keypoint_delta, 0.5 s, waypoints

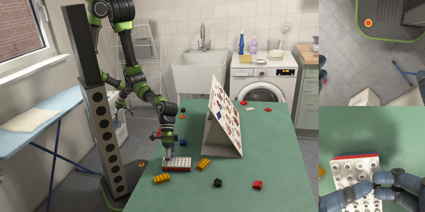R -27 715 881, 1 100 -1, 16 1 99, 0, tips 0 -8 126, 12 9 127, -12 9 127. L -389 907 1695, 4 100 1, -89 4 -46, 126, tips 0 75 145, 12 -74 147, -12 -74 147. Base. Camera 1627, -5 44 89, 99 11 0

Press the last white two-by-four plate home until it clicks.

R501483497498501508497501499t500501501i500500502m500500502 L502498496500501501500501501i500500500m500500500 B500500500
